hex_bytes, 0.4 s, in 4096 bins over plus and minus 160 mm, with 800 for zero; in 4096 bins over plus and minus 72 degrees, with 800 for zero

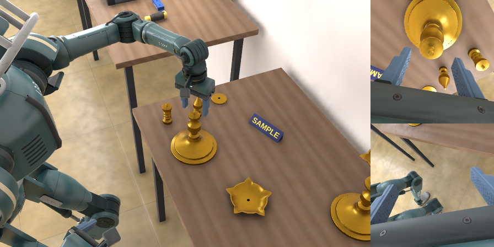R -148 755 382, 26 67 70, 82 23 -52, 110. L 27 858 879, 2 100 0, -84 2 54, 62. Base. Camera 1032, 0 73 69, 100 0 0

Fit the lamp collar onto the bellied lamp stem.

80080080080080080000039998E7E690182748F5EC800800800
